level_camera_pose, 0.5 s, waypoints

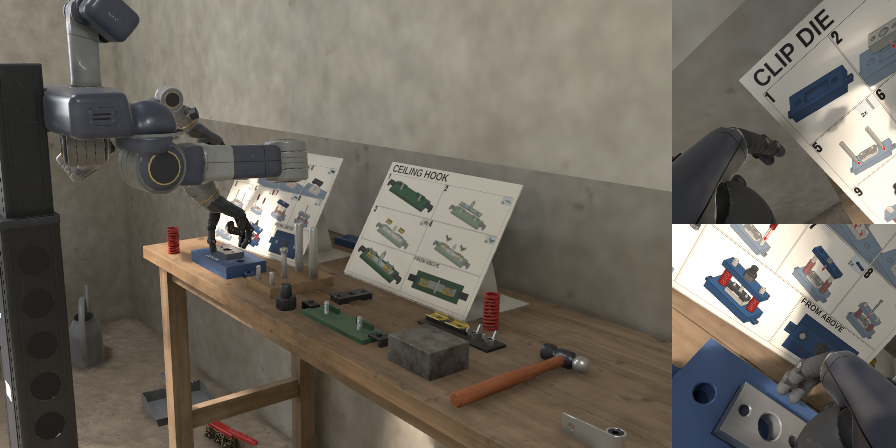R -273 468 1826, 0 100 -1, 82 0 57, 65, tips 15 6 125, 24 87 126, 6 86 125, -10 41 61, -22 40 55. L -366 326 2170, 0 100 0, -82 0 -57, 96, tips 15 12 123, 23 -106 124, 6 -106 125, -10 -40 66, -22 -39 60. Base. Camera 526, 0 22 98, 100 0 0
R432617707500600499582500557065t500500500i500500500m500500500r500500500l500500500 L408582793500600500418500443096t500500500i500500500m500500500r500500500l500500500 B500500500

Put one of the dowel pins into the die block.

R454610665500600499582501557064t501500500m500501500r500499505l501499504 L408581792500600500418500443096r500500501
